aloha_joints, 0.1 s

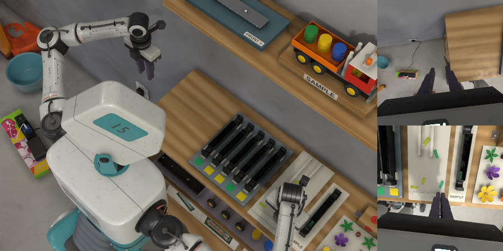R joints 104 86 -99 117 92 -91 33, 372 -411 44, 6 0 -100, -3 -100 0, 4. L joints 101 56 -82 104 100 -105 -129, 438 281 132, 0 0 -100, 3 -100 0, 35. Torso joints 247. Base. Camera -254 -656 1734, 35 37 -86, 70 -71 -2
[1.755, 0.983, -1.424, 1.811, 1.749, -1.832, -2.249, 0.27, 1.821, 1.503, -1.727, 2.045, 1.598, -1.596, 0.572, 0.03, 0.247, 0.000, 0.000, 0.000]

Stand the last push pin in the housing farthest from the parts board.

[1.754, 0.983, -1.424, 1.811, 1.749, -1.832, -2.249, 0.27, 1.827, 1.501, -1.720, 2.044, 1.605, -1.607, 0.573, 0.04, 0.247, 0.000, 0.000, 0.000]
